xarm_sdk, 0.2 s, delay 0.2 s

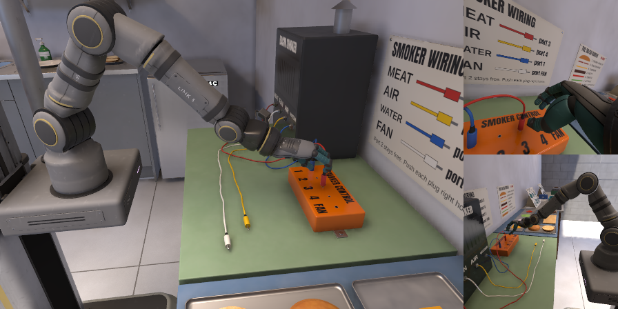R 629 -133 112, 61 21 -77, 63 -71 31, 26, tips 13 20 105, 20 58 105, 6 59 105. Base. Camera 378 -700 456, 9 88 -46, 99 -11 -3
arm.set_servo_cartesian([628.9, -132.9, 112.3, 157.7, -34.2, 54.8])
arm.set_gripper_position(273)
arm.move_thumb(12.5, 20.1, 104.7)
arm.move_index(19.7, 58.3, 105.2)
arm.move_middle(5.7, 58.9, 105.0)
base.move(0.0, 0.0, 0.0)

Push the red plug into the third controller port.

arm.set_servo_cartesian([639.9, -133.9, 116.1, 169.6, -11.8, 71.9])
arm.set_gripper_position(277)
arm.move_thumb(12.3, 20.1, 104.9)
arm.move_middle(6.2, 59.4, 104.8)
